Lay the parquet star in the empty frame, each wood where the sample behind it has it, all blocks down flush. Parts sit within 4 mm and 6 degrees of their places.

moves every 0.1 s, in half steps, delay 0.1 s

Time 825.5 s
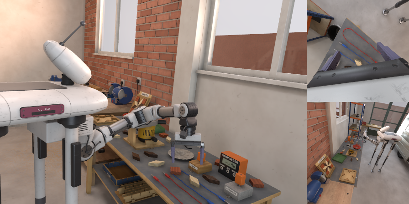C511 R547612489508599490401510513110e489581563

hold
R500496500
R500488500e500488500
R500474500e500474500
R500462500e500462500
R500454500e500456498
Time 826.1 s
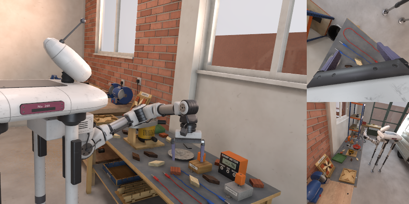C511 R547608489508599490401510513110e489579563

R500450500e500454498
R500450500e500454498
R500454500e500456500
R500458500e500456500
R500460500e500458500
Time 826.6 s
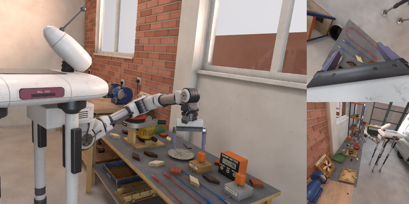C511 R547595489508599490401510513110e489567562

R500462500e500460500
R500460500e500460500
R500458500e500458500
R500458500e500458500
R500458500e500458500
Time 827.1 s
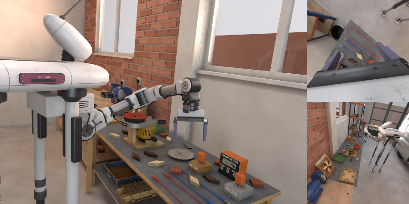C511 R547584489508599490401510513110e489556562

R500460500e500460500
R500462500e500462500
R500464500e500462500
R500466500e500462500
R500472500e502466502
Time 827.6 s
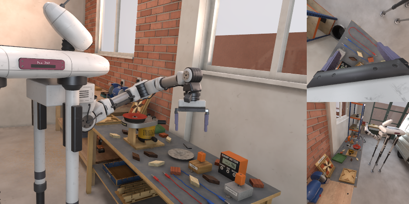C511 R547574489508599490401510513110e489545562

R500484500e502480502
R500496500
hold
hold
hold
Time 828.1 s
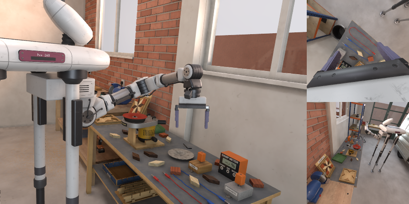C511 R547571489508599490401510513110e489541563

R498500502
R495504514500494500500
R491508530498486500474
R486516551498476502500
R481524567498466502500
R476530575496458502500
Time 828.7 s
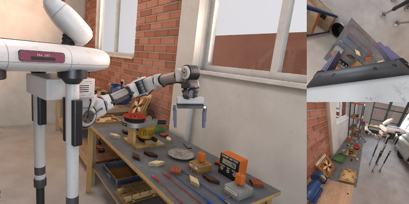C511 R545573495509599490400509503110e485542568

R476532577494452502500
R476534577494446502500
R478538575496442502500
R478540575496440500500
R478542577494436500500
